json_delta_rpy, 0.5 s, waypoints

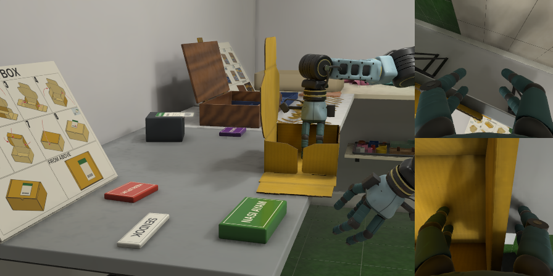R 532 -108 814, 1 -1 -100, 6 -100 1, 112, tips 19 -66 131, 19 66 131, -19 66 131, -19 -66 131. L 422 256 747, 69 -24 -68, -5 93 -38, 59, tips 18 37 131, 19 -37 131, -19 -37 131, -19 37 131. Base. Camera 372 1392 1139, 28 -94 -19, -96 -29 -1

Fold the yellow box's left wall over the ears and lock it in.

{"right": {"position": {"x": -0.4, "y": -0.7, "z": -13.2}, "rotation": {"roll": -3.6, "pitch": -0.1, "yaw": -0.4}, "thumb": {"thumb_x": 1.0, "thumb_y": 2.0, "thumb_z": 2.0}, "index": {"index_x": 0.0, "index_y": -0.1, "index_z": 0.1}, "middle": {"middle_x": 0.0, "middle_y": 0.1, "middle_z": -0.1}, "ring": {"ring_x": 0.0, "ring_y": 6.4, "ring_z": 3.2}}, "left": {"position": {"x": 22.7, "y": -23.6, "z": 88.6}, "rotation": {"roll": 0.0, "pitch": 2.2, "yaw": -0.5}, "thumb": {"thumb_x": 0.0, "thumb_y": 0.2, "thumb_z": 0.0}, "index": {"index_x": 0.0, "index_y": -0.3, "index_z": 0.3}, "middle": {"middle_x": 0.0, "middle_y": -0.5, "middle_z": -0.1}, "ring": {"ring_x": 0.0, "ring_y": -0.2, "ring_z": 0.0}}}
